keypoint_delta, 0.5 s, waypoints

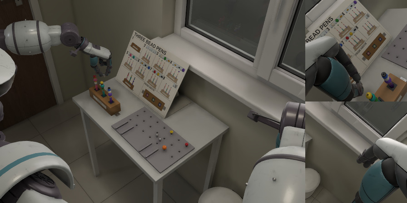R 345 648 507, -1 100 0, 64 1 77, 119, tips 21 -14 152, 30 130 154, 6 130 155. L -234 905 1213, 4 100 1, -97 5 -26, 1, tips 22 -42 153, 25 -69 155, 9 -56 78. Base. Camera 1823, 0 67 74, 100 0 0

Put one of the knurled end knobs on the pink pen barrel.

R500500500500500499500500499 L439501551502500500493500497t502491498i501508497m500500500 B500500500
